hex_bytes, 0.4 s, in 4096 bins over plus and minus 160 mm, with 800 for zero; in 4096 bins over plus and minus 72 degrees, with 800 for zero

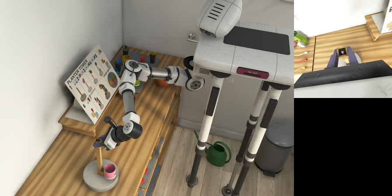R -187 1116 963, -73 64 22, 29 0 96, 28. Base. Camera 2164, 2 66 75, 100 -4 0

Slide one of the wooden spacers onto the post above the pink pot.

6AD7FA91C800800800FFF800800800
